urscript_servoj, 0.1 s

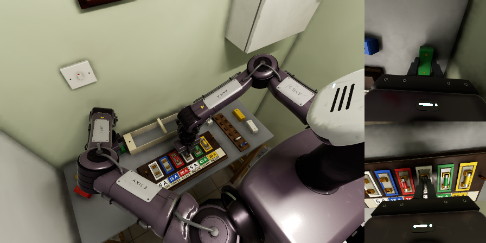R joints 96 -3 -115 89 -65 6 2, 405 69 910, 0 0 -100, 1 -100 0, 9. L joints 89 35 -121 54 -63 17 26, 597 351 874, 0 0 -100, 100 3 0, 31. Torso joints 790. Base. Camera 83 298 1734, 48 -30 -82, -51 -86 2
servoj([1.6720, -0.0454, -2.0013, 1.5614, -1.1353, 0.0989, 0.0314]) # right
rq_move(235) # right
servoj([1.5500, 0.6024, -2.1043, 0.9421, -1.0992, 0.2942, 0.4484]) # left
rq_move(182) # left
set_torso([0.790])
set_base([0.000, 0.000, 0.0000])

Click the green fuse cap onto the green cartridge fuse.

servoj([1.6713, -0.0476, -2.0009, 1.5587, -1.1367, 0.1003, 0.0311]) # right
rq_move(209) # right
servoj([1.5597, 0.6096, -2.1022, 0.9533, -1.1077, 0.2916, 0.4487]) # left
rq_move(204) # left
set_base([0.000, 0.000, -0.0001])
